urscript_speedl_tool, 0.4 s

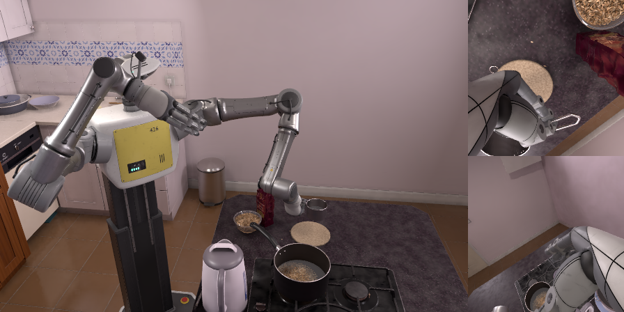R -132 396 1017, 61 62 49, 58 7 -81, 104, tips 9 -10 133, 25 112 135, 7 113 135, -11 113 131. L 254 927 1386, 46 22 86, 0 -97 24, 0, tips 18 -46 133, 24 -52 135, 7 -53 134, -11 -57 132. Camera 1084, -1 46 89, 100 2 0

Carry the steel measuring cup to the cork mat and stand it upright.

speedl(in_tool([-0.001, 0.001, -0.001, 0.00, 0.00, 0.00]), a=5) # right
rq_move(0) # right
set_thumb([0.000, 0.000, 0.000]) # right
set_index([0.000, 0.000, 0.000]) # right
set_middle([0.000, 0.000, 0.000]) # right
set_ring([0.000, 0.000, 0.000]) # right
speedl(in_tool([0.016, -0.136, 0.044, 0.00, 0.01, -0.01]), a=5) # left
rq_move(255) # left
set_thumb([0.000, 0.000, 0.000]) # left
set_index([0.000, 0.000, 0.000]) # left
set_middle([0.000, 0.000, 0.000]) # left
set_ring([0.000, 0.000, 0.000]) # left
